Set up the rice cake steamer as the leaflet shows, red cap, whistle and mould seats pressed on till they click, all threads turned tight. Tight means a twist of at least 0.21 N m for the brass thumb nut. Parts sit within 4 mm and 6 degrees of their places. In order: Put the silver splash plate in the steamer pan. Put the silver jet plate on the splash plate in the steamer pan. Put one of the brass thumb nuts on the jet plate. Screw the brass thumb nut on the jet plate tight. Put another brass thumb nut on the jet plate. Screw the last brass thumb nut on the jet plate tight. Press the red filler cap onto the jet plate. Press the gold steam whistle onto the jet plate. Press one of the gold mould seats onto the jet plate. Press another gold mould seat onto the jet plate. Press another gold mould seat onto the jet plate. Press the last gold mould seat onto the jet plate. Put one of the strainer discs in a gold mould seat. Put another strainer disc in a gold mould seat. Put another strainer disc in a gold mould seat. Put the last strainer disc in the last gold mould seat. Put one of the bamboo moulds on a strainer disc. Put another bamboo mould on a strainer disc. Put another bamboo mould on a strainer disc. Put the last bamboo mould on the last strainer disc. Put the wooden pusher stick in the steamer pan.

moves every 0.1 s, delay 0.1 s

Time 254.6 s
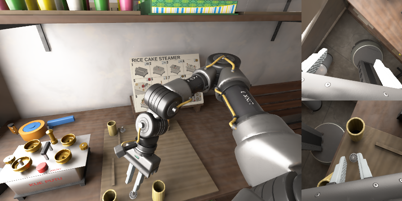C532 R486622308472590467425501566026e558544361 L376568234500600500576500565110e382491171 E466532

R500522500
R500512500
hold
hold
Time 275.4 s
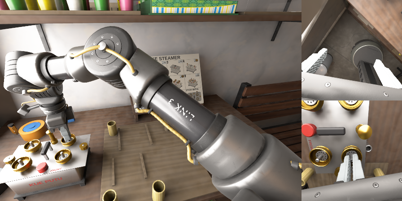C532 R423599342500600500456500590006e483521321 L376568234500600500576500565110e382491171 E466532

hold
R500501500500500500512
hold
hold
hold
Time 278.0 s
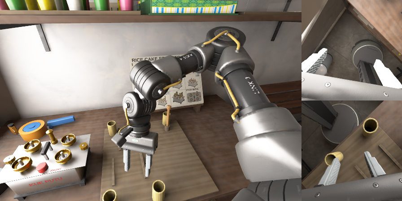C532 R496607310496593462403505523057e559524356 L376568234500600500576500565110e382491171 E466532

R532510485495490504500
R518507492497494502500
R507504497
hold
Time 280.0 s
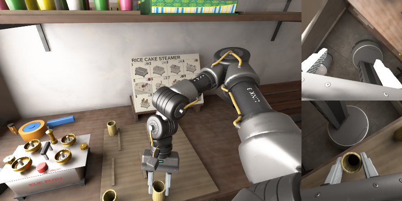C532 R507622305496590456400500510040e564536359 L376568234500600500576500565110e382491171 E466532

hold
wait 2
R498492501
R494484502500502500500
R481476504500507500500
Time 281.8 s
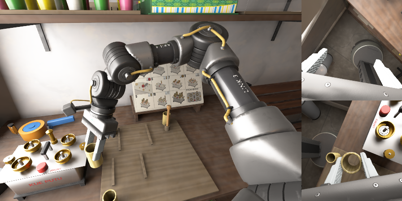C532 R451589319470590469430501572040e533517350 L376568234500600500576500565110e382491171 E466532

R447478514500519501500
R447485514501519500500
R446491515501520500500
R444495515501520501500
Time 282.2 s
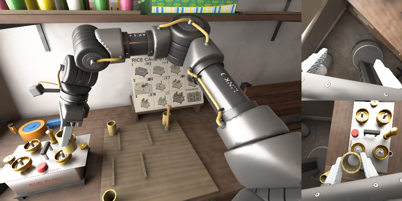C532 R429581325463590478452501588040e516514343 L376568234500600500576500565110e382491171 E466532

R445497515501520501500
R445497516501520500500
R447498516501520500500
R453501513501518500500
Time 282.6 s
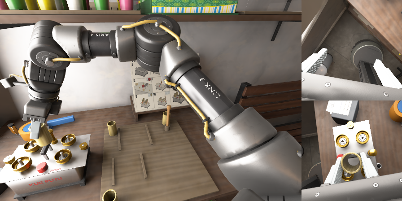C532 R406579331458590489478501597040e496516332 L376568234500600500576500565110e382491171 E466532

R461505511501515501500
R476511508501509501500
R489515505501505501500
R497511503
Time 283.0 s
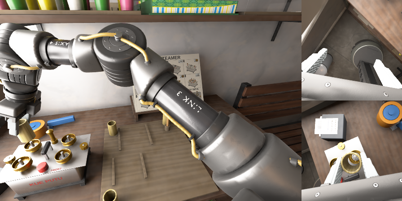C532 R393582334457590497495501600040e485521324 L376568234500600500576500565110e382491171 E466532

hold
hold
hold
R501502500
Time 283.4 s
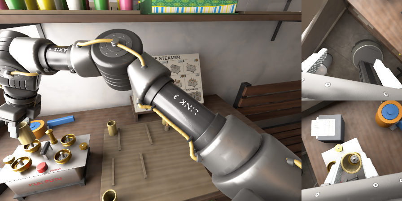C532 R392584335456590498497500600040e485522324 L376568234500600500576500565110e382491171 E466532

R502504500
R502508500
R501511500
R500513500
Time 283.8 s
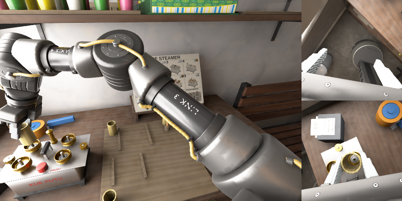C532 R392586335456590498497500600040e485523325 L376568234500600500576500565110e382491171 E466532

R500513500
R500512500
R501510499
R501505500
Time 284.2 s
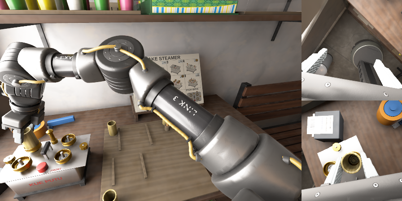C532 R392591335456590498497500600040e485525326 L376568234500600500576500565110e382491171 E466532

hold
hold
hold
R501501500500500500512
hold
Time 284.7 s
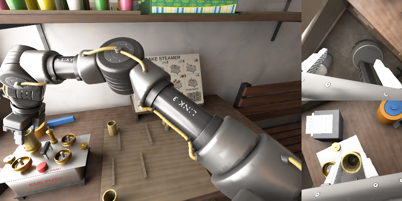C532 R392592335456590499497500600040e485526327 L376568234500600500576500565110e382491171 E466532

hold
hold
hold
hold
R500495500
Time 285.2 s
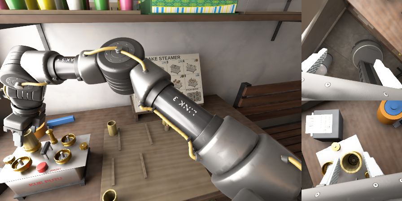C532 R392592334456590499497500600052e486526327 L376568234500600500576500565110e382491171 E466532

R500486500
R502477499500499499500
R506469497501498499500
R517474492502496497506
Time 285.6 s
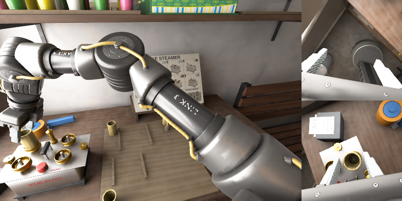C532 R393584334457590498495500600052e486521325 L376568234500600500576500565110e382491171 E466532

R531487486504492495500
R543502481505488493500
R551513478506486492500
R554519477505485491500e528486515
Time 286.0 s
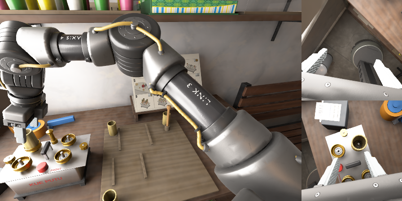C532 R406582328463593499483495598058e493515328 L376568234500600500576500565110e382491171 E466532

R555520476505484490500e525488512
R554520476504484490500
R555520475504484490500
R554521476503485490500
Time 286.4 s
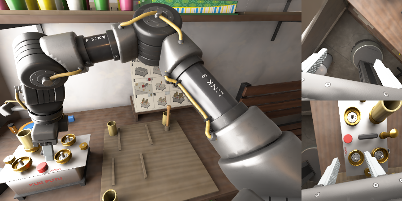C532 R428590319475597499462491592058e504511334 L376568234500600500576500565110e382491171 E466532

R554523476503484490500
R552525477502484491500
R551526477502485491500
R551527477501485491500e503502503
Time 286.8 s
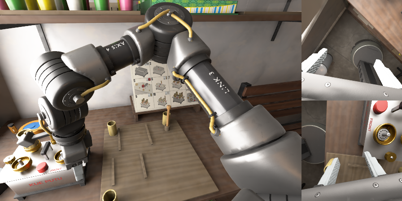C532 R452600308489599500439493579058e510511338 L376568234500600500576500565110e382491171 E466532

R550527478501485491500
R543523481500488492500
R531518486500491494500
R517512492500495496500
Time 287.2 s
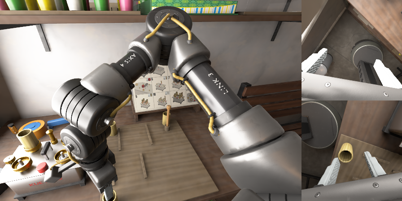C532 R469610301499600500426499568058e510512339 L376568234500600500576500565110e382491171 E466532

hold
R502501499
hold
hold
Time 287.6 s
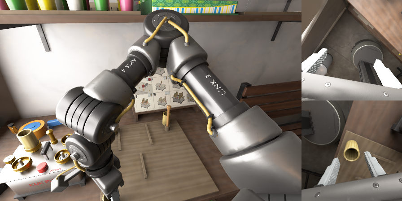C532 R471611300501600500425500566058e509513339 L376568234500600500576500565110e382491171 E466532

R500507500
R500514500
R500521499
R500523499
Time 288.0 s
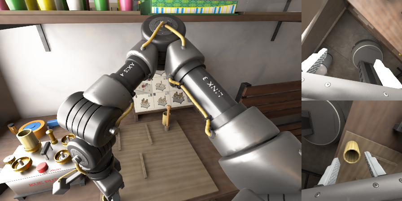C532 R471615300501600500425501566058e508515339 L376568234500600500576500565110e382491171 E466532

R499521499500500501500
R500517500
R500510500
hold
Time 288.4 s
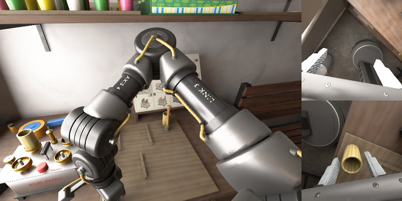C532 R471623300500600500425500566058e504522341 L376568234500600500576500565110e382491171 E466532

hold
R500500500500500500460
R500500500500500500460
R500500500500500500460
R500500500500500500460
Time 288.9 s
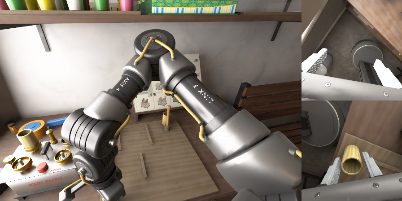C532 R470623300500600500425500566043e504523341 L376568234500600500576500565110e382491171 E466532

R500500500500500500490
R501500500500500500490
R501500500500500500490
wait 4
R499492501
R497482503
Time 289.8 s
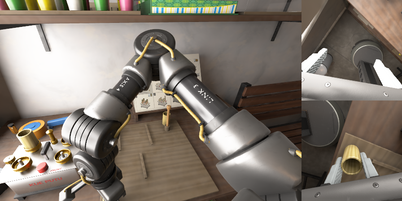C532 R470622300500600500425500566040e504522341 L376568234500600500576500565110e382491171 E466532

R490470509500501500500
R482462516500502500500e515472493
R475457521500503500500
R472457524500503500500
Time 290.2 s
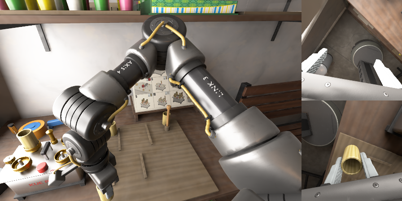C532 R464608305500600500427500568040e509512338 L376568234500600500576500565110e382491171 E466532

R471459526500503500500
R470460528500503500500
R468466529500504500500
R465472531501504500500
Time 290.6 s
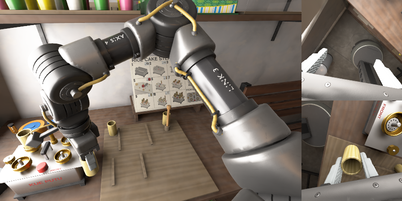C532 R452592316500600499430501571040e509505333 L376568234500600500576500565110e382491171 E466532

R461476534501504500500
R460480536501504500500
R460485537501505501500
R460488536501505501500
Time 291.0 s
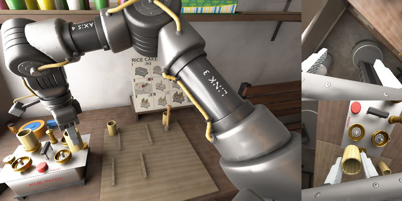C532 R436583331501600499435501576040e498504324 L376568234500600500576500565110e382491171 E466532

R465494532501504500500
R472499525501503500500
R482508516
R491513508
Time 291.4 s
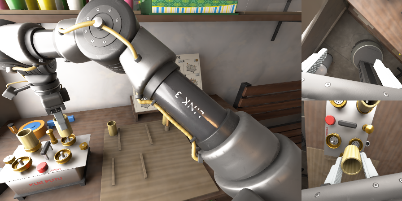C532 R424582341500600499438501579040e484512314 L376568234500600500576500565110e382491171 E466532

R498511504
R500504502
hold
R500500499
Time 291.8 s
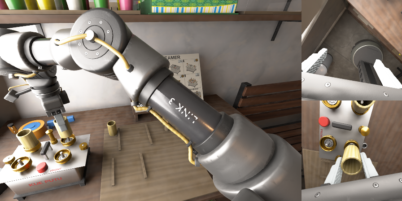C532 R423585342500600500438500579040e482514314 L376568234500600500576500565110e382491171 E466532

hold
R500501500
R500502500
R500506499
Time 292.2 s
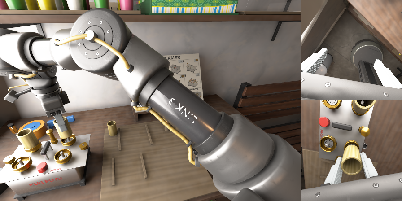C532 R423585342500600500438500579040e482514314 L376568234500600500576500565110e382491171 E466532

R500510499
R500513500
R500513500500500501500
R500512500
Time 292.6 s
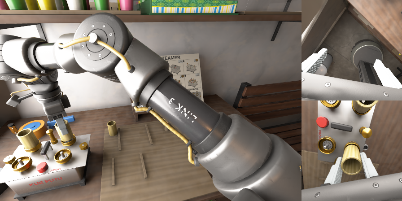C532 R423589342500600500438500579040e483515316 L376568234500600500576500565110e382491171 E466532

R501511500
R501508500
hold
hold
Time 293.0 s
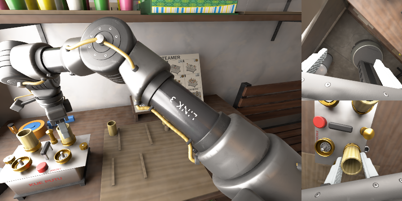C532 R423593342499600500438500579040e484517319 L376568234500600500576500565110e382491171 E466532

hold
R500502500500500500512
R500501500
hold
hold
